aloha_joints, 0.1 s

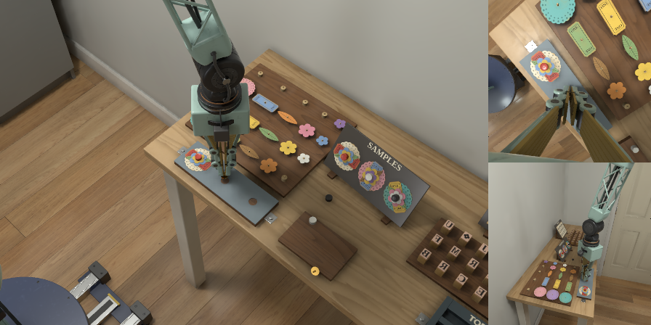R joints 28 48 116 1 16 -74, 631 -322 55, 0 0 -100, 71 -71 0, 2. Torso joints 207. Base. Camera 75 -903 1185, 43 40 -81, 67 -74 -1
[0.493, 0.841, 2.030, 0.009, 0.273, -1.286, 0.01, 0.207, 0.000, 0.000, 0.000]

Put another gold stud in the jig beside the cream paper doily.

[0.494, 0.843, 2.030, 0.008, 0.272, -1.286, 0.00, 0.207, 0.000, 0.000, 0.000]
